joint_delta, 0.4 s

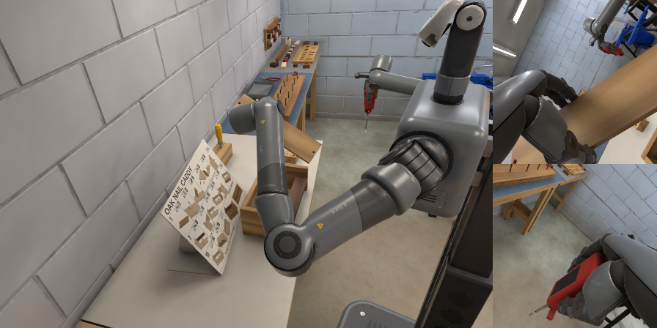R joints -36 60 32 124 30 -88 73, 352 -616 249, 0 -5 -100, 34 -94 5, 35, tips 17 20 124, 26 71 125, 6 72 125, -14 65 121. L joints 39 59 -20 126 105 -51 -47, 513 27 405, 38 -50 -78, 19 87 -46, 69, tips 17 -4 124, 27 -89 125, 6 -90 124, -16 -90 121. Torso joints 775. Base. Camera 53 839 892, 47 -68 -57, -85 -52 -8

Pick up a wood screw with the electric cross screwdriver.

R500500502501501498499485t507552474i497467487m500482494r500493498 L551528414505397500715485t502467496i501518499m500511499r497505500
